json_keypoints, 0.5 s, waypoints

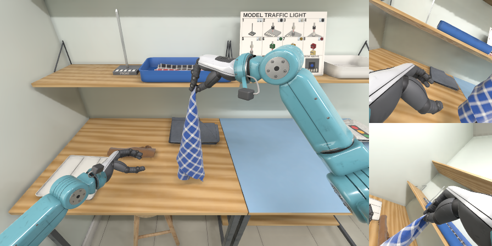R 589 -27 1248, 38 46 -81, 50 63 59, 0, tips 12 41 125, 20 49 125, 3 49 125. L 558 163 977, 32 -85 -41, -94 -35 0, 50, tips 15 -14 124, 21 -79 126, 4 -79 125. Base. Head 0 34. Camera 139 0 1433, 83 0 -56, 0 -100 0
{"right": {"points": [543.8, -82.0, 1345.2, 584.1, -33.6, 1242.6, 594.2, -21.0, 1254.4], "thumb": [11.8, 40.7, 125.0], "index": [19.9, 49.0, 125.1], "middle": [3.0, 49.0, 125.4]}, "left": {"points": [519.2, 265.2, 1026.4, 525.3, 150.6, 976.8, 590.8, 175.3, 977.2], "thumb": [14.9, -14.3, 124.2], "index": [21.1, -79.1, 125.6], "middle": [4.3, -79.4, 125.5]}, "base": [0.0, 0.0, 0.000], "head": [0.001, 0.600]}

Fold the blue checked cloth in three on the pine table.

{"right": {"points": [559.6, -87.3, 1347.9, 585.8, -32.2, 1244.1, 592.6, -17.3, 1255.6], "thumb": [16.5, 58.3, 118.8], "index": [19.8, 39.5, 121.1], "middle": [4.1, 44.1, 122.6]}, "left": {"points": [519.3, 265.2, 1026.3, 525.3, 150.6, 976.8, 590.9, 175.3, 977.1], "thumb": [15.0, -14.0, 124.2], "index": [21.0, -79.7, 125.6], "middle": [4.4, -79.5, 125.4]}, "base": [-0.1, 0.0, 0.000], "head": [0.003, 0.600]}
